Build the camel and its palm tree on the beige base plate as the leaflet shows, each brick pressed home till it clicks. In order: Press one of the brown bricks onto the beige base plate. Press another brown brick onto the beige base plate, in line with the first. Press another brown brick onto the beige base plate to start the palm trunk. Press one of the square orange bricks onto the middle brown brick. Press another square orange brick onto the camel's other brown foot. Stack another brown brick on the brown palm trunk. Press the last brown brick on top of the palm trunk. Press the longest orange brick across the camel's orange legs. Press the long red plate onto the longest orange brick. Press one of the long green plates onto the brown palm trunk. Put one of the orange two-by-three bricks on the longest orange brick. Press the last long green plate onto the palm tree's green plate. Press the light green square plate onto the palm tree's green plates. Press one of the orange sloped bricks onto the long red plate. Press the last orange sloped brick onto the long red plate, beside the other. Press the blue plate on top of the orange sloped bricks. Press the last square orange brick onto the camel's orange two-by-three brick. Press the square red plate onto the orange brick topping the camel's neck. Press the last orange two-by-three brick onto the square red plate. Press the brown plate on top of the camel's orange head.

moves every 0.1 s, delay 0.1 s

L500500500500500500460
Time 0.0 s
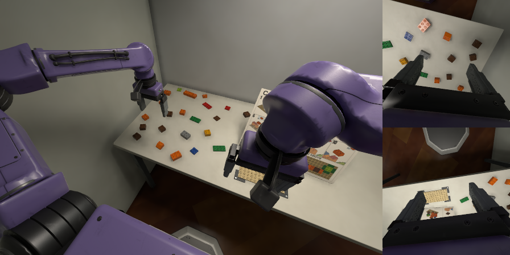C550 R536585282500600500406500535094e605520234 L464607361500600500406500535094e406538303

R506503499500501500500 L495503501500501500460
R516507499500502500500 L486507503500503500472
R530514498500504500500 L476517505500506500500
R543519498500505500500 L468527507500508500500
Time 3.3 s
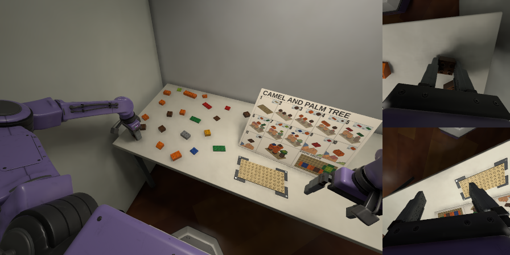C550 R602618279500600500419500558094e633564201 L429661370500600499421500562031e395564306

hold
L501498500
L505491499500501500500
L511483496500503500500
L525479491500507500500e498494496
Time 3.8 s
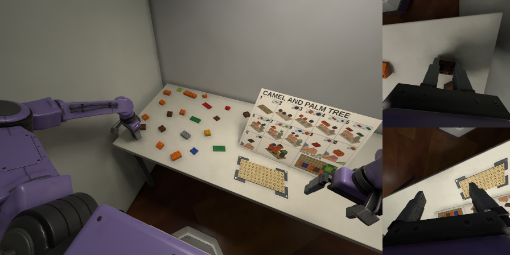C550 R602618279500600500419500558094e633564201 L429661370500600499421500562030e395564306

L539481485500511500500e503493501
L553484480500514500500
L560487478500516500500
L564489476500517499500
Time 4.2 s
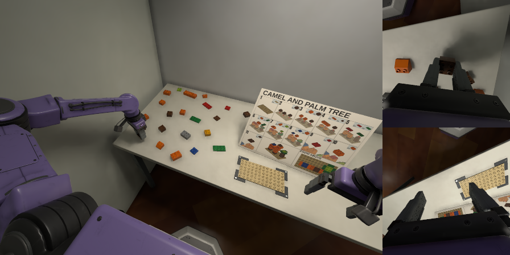C550 R602618279500600500419500558094e633564201 L442654365499600500430499571030e397560307

L565490476500517499500e526484518
L565492475499518499500e531485520
L565493475499518500500e535487521
L565495475499518500500
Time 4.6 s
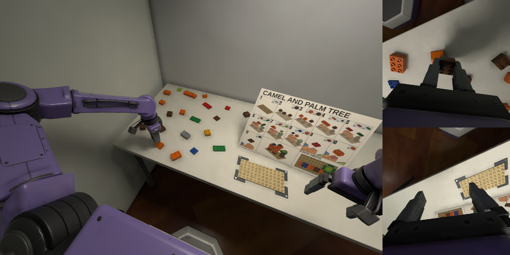C550 R602618279500600500419500558094e633564201 L461651358499600500443499582030e404556312

L566495475500517499500
L566496475500517499500
L566496475500517499500e546494518
L565497475500518499500
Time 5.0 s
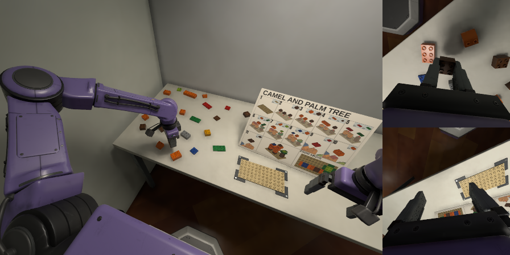C550 R602618279500600500419500558094e633564201 L485649349499600500463500593030e422550320

L565498476500518499500
L565499476500518499500
L566499476500517499500e554503509
L566499475500517500500e555507507
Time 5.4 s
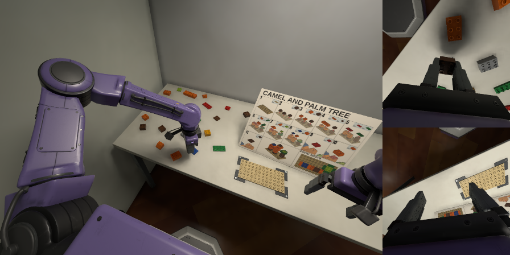C550 R602618279500600500419500558094e633564201 L506648341499600500482500598030e440550324

L566500476500517499500
L566501476500518499500
L566502476500518499500
L566503476500518499500e556517494
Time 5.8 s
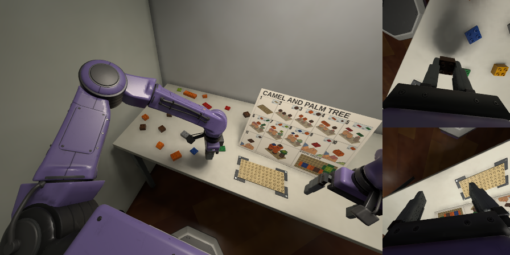C550 R602618279500600500419500558094e633564201 L528649333499600500502500600030e459553325

L566504476500517499500e555520491
L565507476500517499500e554524488
L563508477500517499500e555525484
L557511479500515499500e549525482
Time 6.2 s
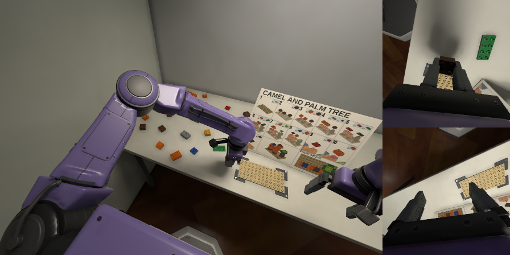C550 R602618279500600500419500558094e633564201 L549650325499600499522501598030e477560321

L548512483501513499500e542524482
L533515489501509499500e529521486
L519515495e517518492
L508511499e506511497
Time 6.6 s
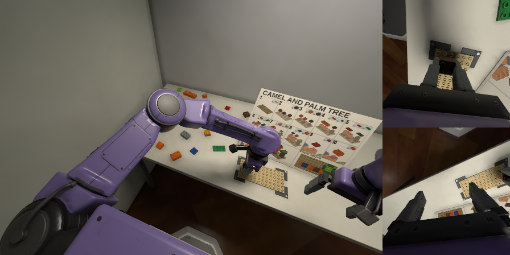C550 R601618279500600500419500558094e633564201 L564654319499600500536501593030e488567316

Le502504499
L500502501
hold
hold
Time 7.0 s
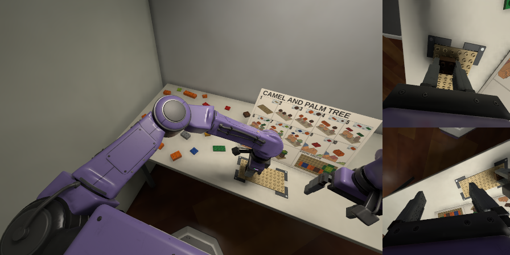C550 R602618279500600500419500558094e633564201 L566657319500600500536500593030e489568316

L498503501
L497505502
L497507502
L499508501
